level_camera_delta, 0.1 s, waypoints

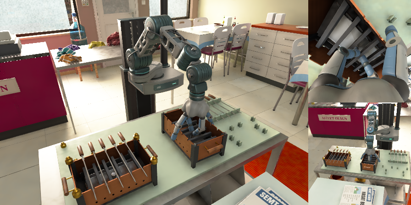R 152 531 697, -2 100 0, 44 0 -90, 4, tips 0 -11 157, 98 0 156, 0 12 157, -98 0 156. Base. Camera 623, -2 49 87, 100 3 0

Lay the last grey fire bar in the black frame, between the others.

R500505500500499499496t500513493i500500500m500478487r500500500 B500500500
